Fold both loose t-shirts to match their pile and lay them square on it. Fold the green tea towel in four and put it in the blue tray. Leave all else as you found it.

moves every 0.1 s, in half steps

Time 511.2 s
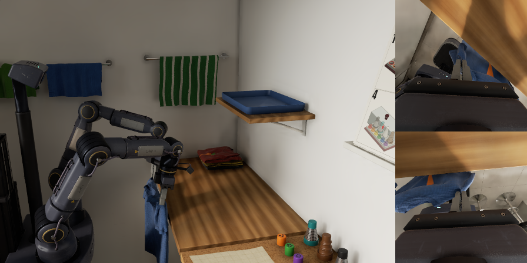C516 R458663577480598496522500402002e409590532 L444663640487599497573508433003e376585648

hold
hold
hold
hold
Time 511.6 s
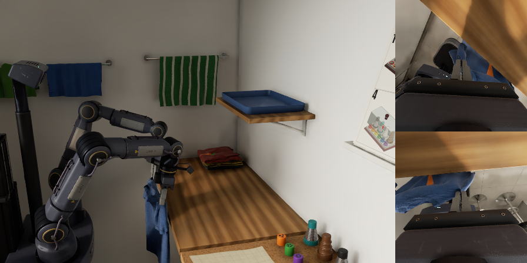C516 R458663577480598496522500402002e409590532 L444663640487599497573508433003e376585648

hold
hold
hold
hold
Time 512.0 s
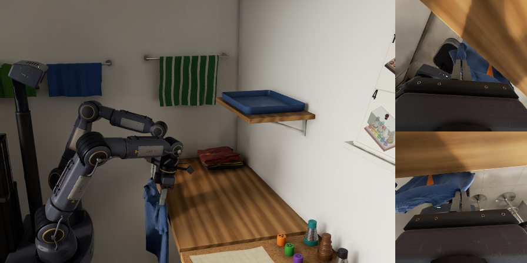C516 R458663577480598496522500402002e409590532 L444663640487599497573508433003e376585648

hold
hold
R508502501 L508500503
R518504504500500498500 L518504504500500498500
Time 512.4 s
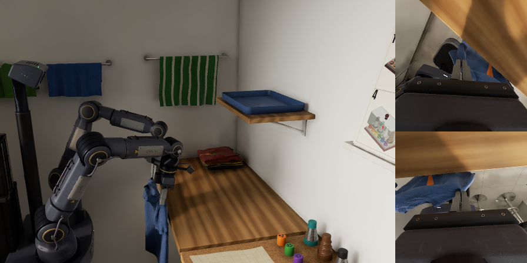C516 R459663577480598496522500402002e410591532 L444663640487599497573508433003e376585648

R531508507501500494500 L531510507500502496500
R539510508501498492500 L539510510500502496500
R545512511501500492500 L545510511501502494500
R547512511501500492500 L547512511501502494500
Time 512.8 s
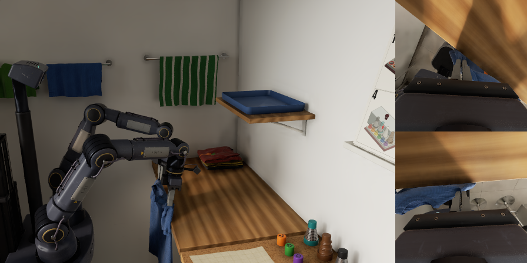C516 R467666579484599496522500402002e414594535 L453666642489599498573506432003e383588647

R547510511503500492500 L547512511501502494500
R549510511503500490500 L549510513501504494500
R547510511503500488500 L547508511503506490500
R547508511503500486500 L547508511503510488500
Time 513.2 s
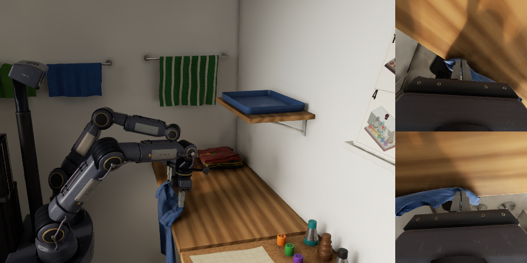C516 R478668581491600498522500402002e419597538 L463668645494600499571503429003e390593646

R549506511502500484500 L549508511503514486500
R551506511502500484500 L551508513503516486500
R551506511504500484500 L549506511503516486500
R549508511504500484500 L549506509506516484500
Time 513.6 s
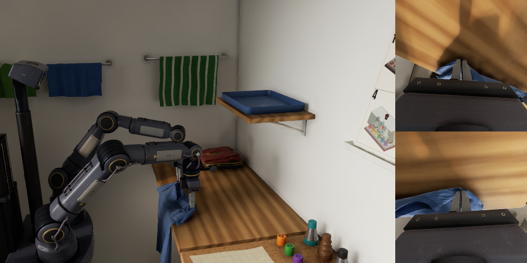C516 R489670584502600500522500402002e423601541 L475670648504600502562499422003e395597646

R549506511504500482500 L549506511506516484500
R551504511504498482500 L551506513503516486500
R549504511504500484500 L549504513503514486500
R547506511504500484500 L547504511503514486500
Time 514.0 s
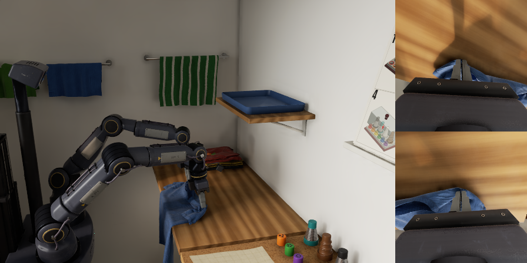C516 R500672586513599503522500402002e426604544 L486672650514599504552496415003e400601647

R537502508503500486500 L537502508503512488500
R526500505501500490500 L526502505503508492500
R512500501 L514498503
L502498502500502498500
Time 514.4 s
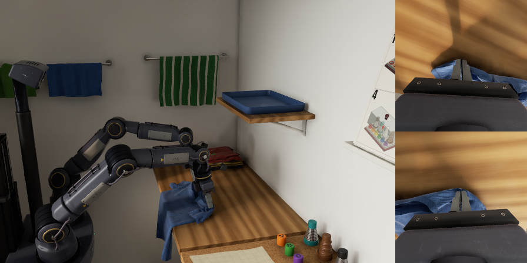C516 R507672588520598504522499402002e428606545 L492672652520598505547495412003e403604647

hold
hold
R498498500
hold
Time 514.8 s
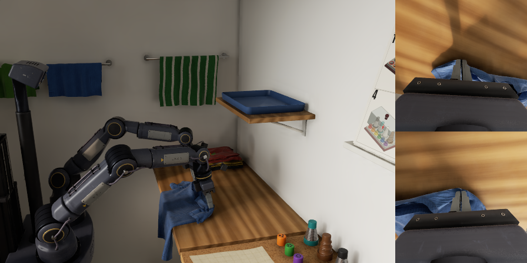C516 R507672588520598504522499402002e428606545 L492672652520598505546494412003e402603647

hold
hold
hold
hold
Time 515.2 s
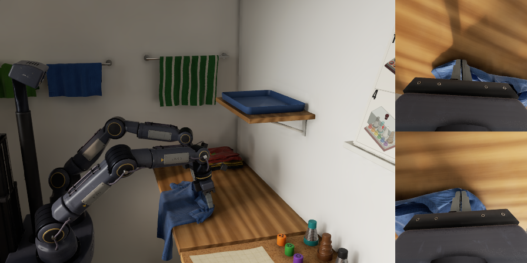C516 R507672588520598504522499402002e428606545 L492672652520598505546495412003e402603647

hold
hold
hold
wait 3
B506500500
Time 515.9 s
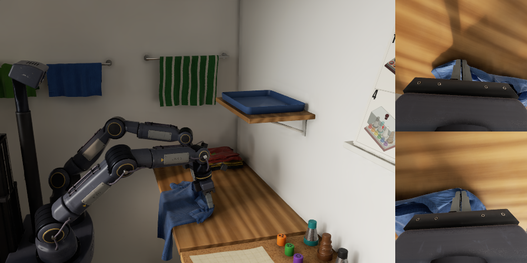C516 R507672588520598504522499402002e428606545 L492672652520598505546495412003e402603647

B517500500
B529500499
B541500499
R500500500 B550500499
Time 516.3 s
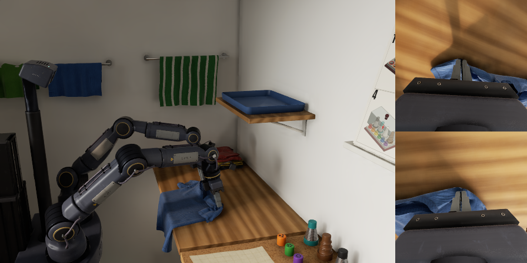C516 R515672589520598504522499402002e439606548 L501672653520598505546495412003e414604650

B556500499
B561500499
B563500499
B561500499
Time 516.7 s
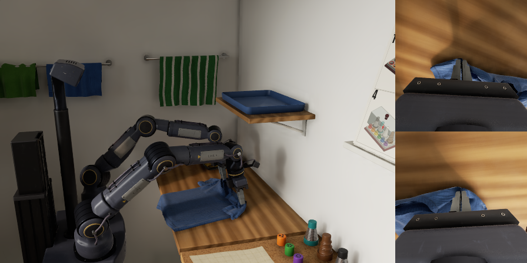C516 R543672595520598504521499402002e464606553 L529672659520598505546495411003e439604655

L498498500 B556500499
B549500500
B541500500
B530500499
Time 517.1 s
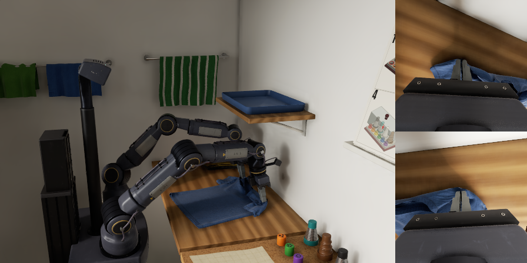C516 R564672600520598504521499402002e485606558 L551672664520598505546495411003e460603660

B516500499
hold
hold
hold
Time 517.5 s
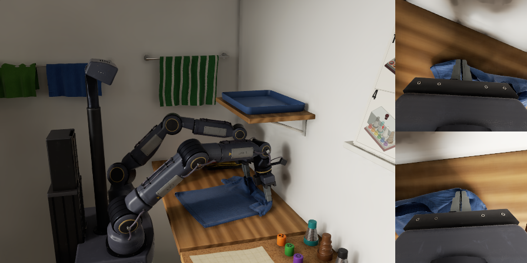C516 R568672600520598504521499402002e489605558 L554672664521598505546494411003e464603661

hold
hold
hold
hold
L498504500500504500500
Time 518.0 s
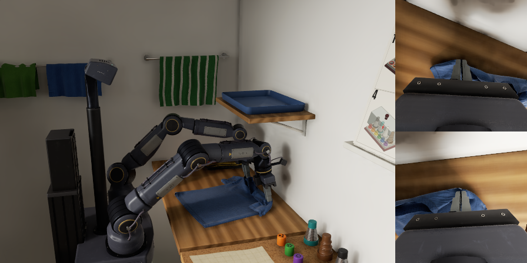C516 R568672601520598504521499402002e489606559 L554672664520598505546495411003e464604661

L500510502502510502500
L500514504504516504500
L500514502504520504500
L500512502504522504500
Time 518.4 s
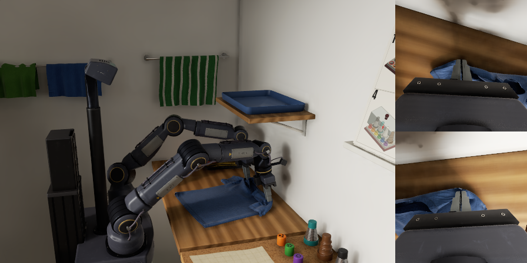C516 R568672601520598504521499402002e489606559 L555675665518598504536497407003e466606661

L500508502502520502517
L498504502502512502500
hold
hold
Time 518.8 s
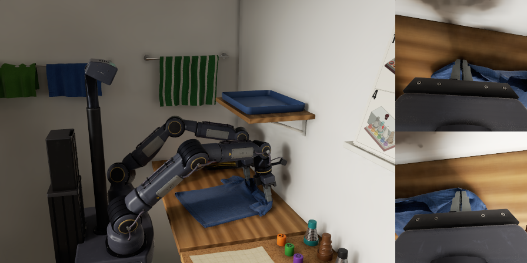C516 R568672601520598504521499402002e489606559 L555677665517599504527499404012e467607662

hold
hold
L498498498500500500508
hold
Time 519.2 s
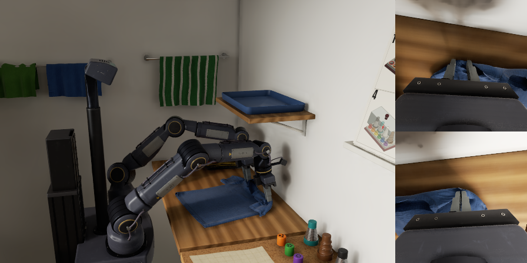C516 R568672601520598504521499402002e489606559 L555677665517599504527499404028e467607662

L498498500
hold
hold
L494482497500500498503
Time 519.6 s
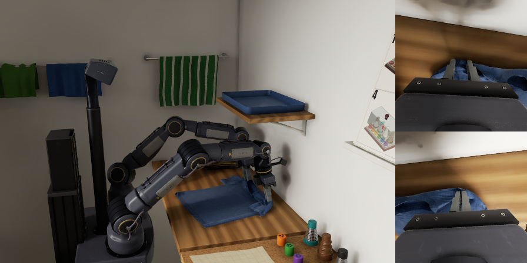C516 R568672601520598504521499402002e489606559 L555676665517599504527499404028e467607662

L492464497500500500507
L484452494
L479450492500500500508
L469450485500502502500
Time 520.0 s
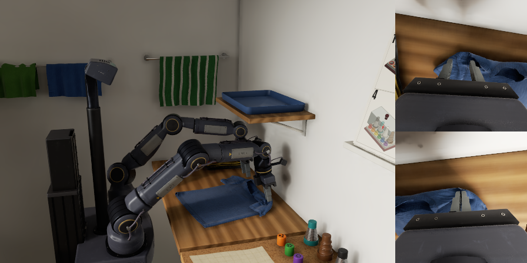C516 R568672601520598504521499402002e489606559 L552668664517598504527499404043e464603662

L458460478499504506507
L449468469
L439470464499502506507
L432472457499502506500
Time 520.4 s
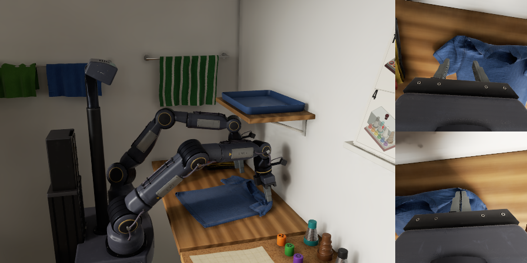C516 R568672601520598504521499402002e489606559 L542660658513599503525500403057e456596661

L428476453497504506508
L427480450497504506500
L429486451499502506507
L433490451499502506500
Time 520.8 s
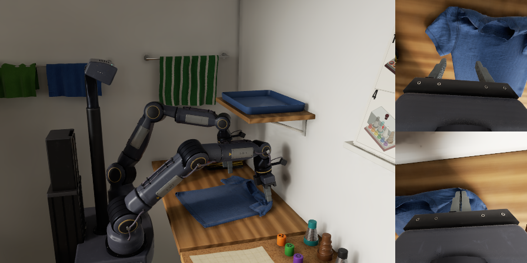C516 R568672601520598504521499402002e489606559 L527656647510600502523500403072e445588660

L432494453499502506509
L434496455499502506500
L438498454499500506509
L438500452497500506500
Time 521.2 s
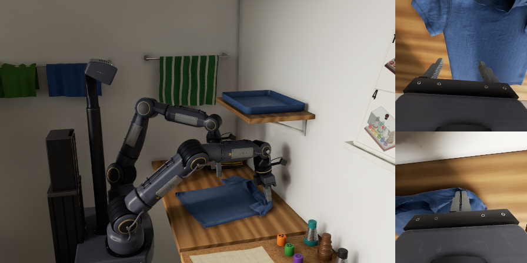C516 R568672601520598504521499402002e489606559 L513655637506600502522500402090e436584659

L438500454498500504509
L440498454500500504500
L439498450500500504507
L442498452500500504500
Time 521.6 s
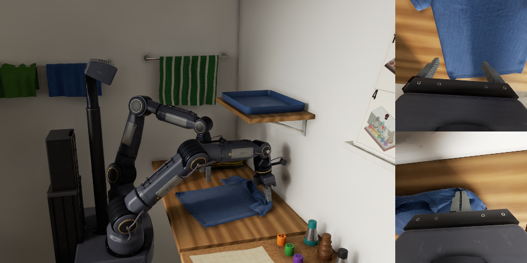C516 R568672601520598504521499402002e489606559 L500656626503600501522500402106e429581659

L448498455500500504504
L457500464498500504500
L469500473
L483498486500500502500
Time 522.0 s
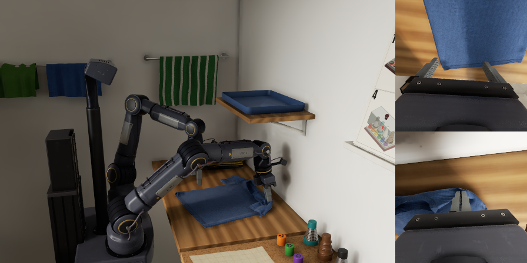C516 R568672601520598504521499402002e489606559 L491656618501600500522500402110e426580658

hold
hold
hold
L498500500
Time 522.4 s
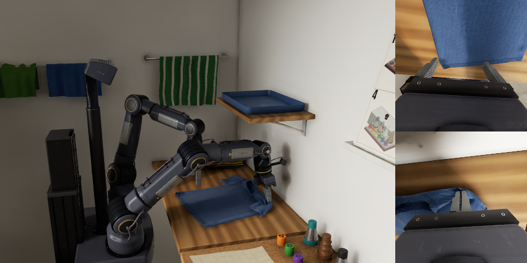C516 R568672601520598504521499402002e489606559 L491655618500600500522500402110e426580658

L499506492500498500500
L500512480500494500500
L501520470500490500500
L502530464500488500500
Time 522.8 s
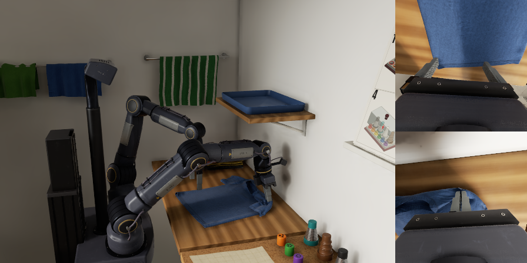C516 R568672601520598504521499402002e489606559 L492659613500600500527500404110e428581655

L501536466500486500500
L501538470500484500500
L500538476498486498500
L500542484498486498500
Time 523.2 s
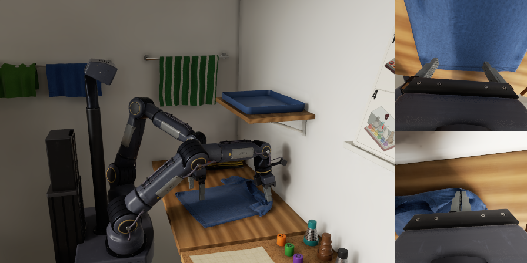C516 R568672600520598504521499402002e489606559 L492668607500600500537500407110e432582650

L499542494500490500500
L498542498
L498534500
L498524502
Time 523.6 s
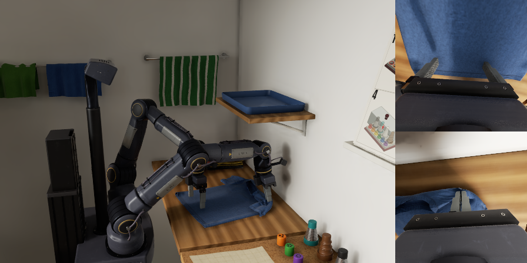C516 R568672600520598504521499402002e489606559 L492676606500600500541500409110e435583647

L498512502
hold
hold
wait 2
L500502500
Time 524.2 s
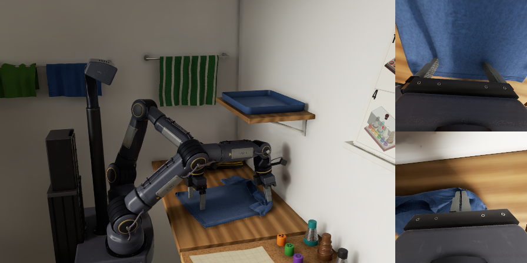C516 R568672600520598504521499402002e489606559 L492677606500600500541500409110e435583647

hold
L498504500
hold
L498504502
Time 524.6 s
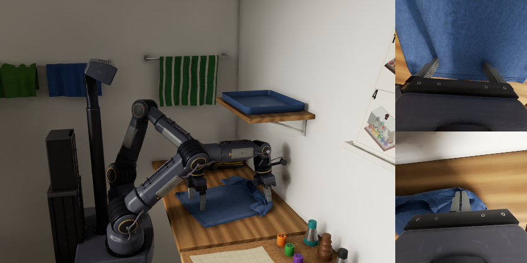C516 R568672600520598504521499402002e489606559 L492678606500600500541500409110e436583646

L498504502
L498504500
hold
hold
R496498500502506500500 L496504504
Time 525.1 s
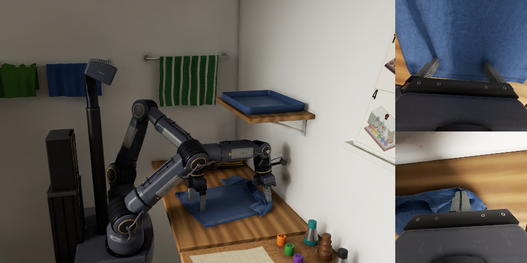C516 R568672601520598504521500402002e489606559 L492679606500600500541500409110e436584646

R494498499504512498500 L491504505500502500500
R494496499506518497500 L487504509500504500500
R492494499506524497500 L483504510500504500500
R490494499508528497500 L481504510500504500500
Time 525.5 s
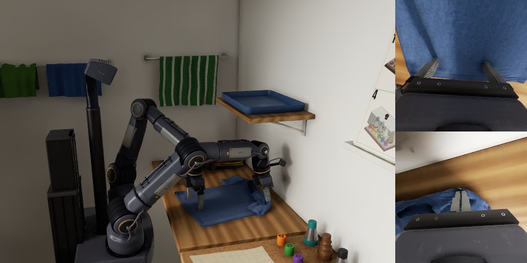C516 R567672600523597505505504400002e487604558 L490679608501600500538500408109e434583648

R490496499508528497500 L483504510500504500500
R492494497508530497500 L483504512500506502500
R492496499508530497500 L481504512500506502500
R490496499508530497500 L481504510500504500500
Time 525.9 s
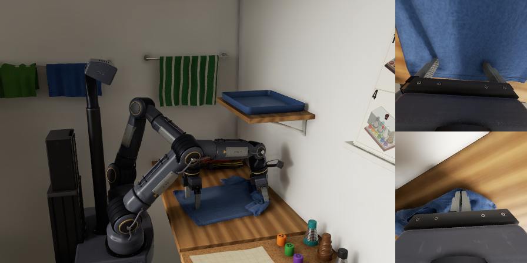C516 R566671600526596506483510402002e484601557 L487679610500600500535500406109e432582650

R490494499510530497500 L481504510500504500500
R492494499510530497500 L483504510500504500500
R494496501510528497500 L483504510500504502500
R492496503510528497500 L483504508500504502500
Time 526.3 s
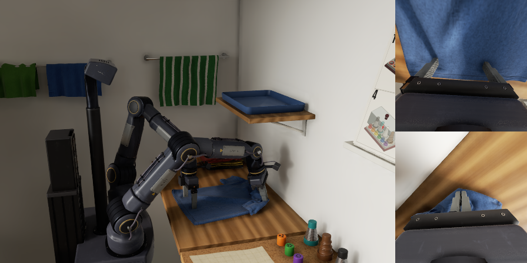C516 R564671600529595507463518409002e481598557 L485679611500600500532500405109e430581652

R492496501510530499500 L485504509500504500500
R494496501510530499500 L483504508500504500500
R494496503510530497500 L483504510500504500500
R494496501510528497500 L485504511500504502500
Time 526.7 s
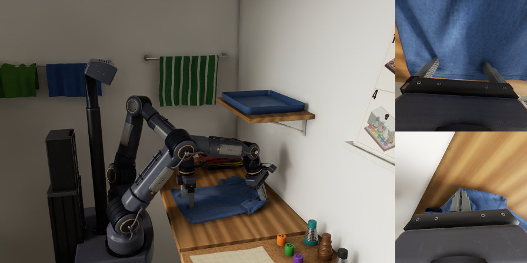C516 R563670600532594508444526421002e479596557 L482679613501600500529500404109e428581654

R494496501510528497500 L485504509500504502500
R494498501510528499500 L485504509500504500500
R492498503510528499500 L483504508500504500500
R494496503512530497500 L483504508500504502500
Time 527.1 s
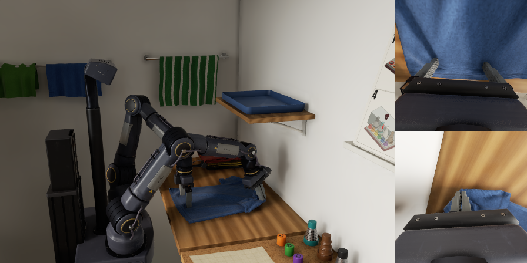C516 R562670600535593508429532437002e476594558 L480679614501600500526500403109e426580656

R493496505512530497500 L485504509500504502500
R494498503512528499500 L485504509
R495498506512528499500 L485504509500504500500
R494498503510528497500 L485504509
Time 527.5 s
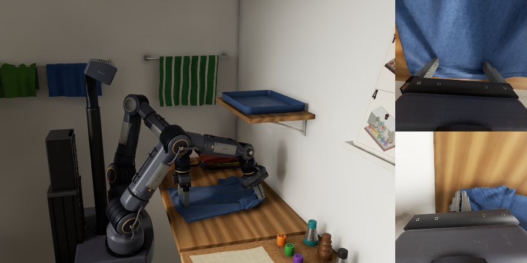C516 R561670601537592509418537457002e474592559 L478679616501600500523500403109e425580657

R494498503510526497500 L485504507500504502500
R496498504508520499500 L487504505
R498498502506514499500 L489504505
R498498502504508498500
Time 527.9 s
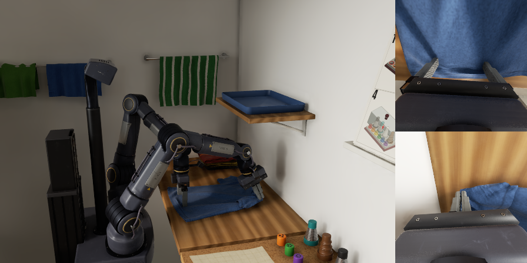C516 R560670602540591509413541471002e472591560 L476679617500600500522500403109e424580658

hold
hold
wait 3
R500498502502504500500
R500498504504510500500
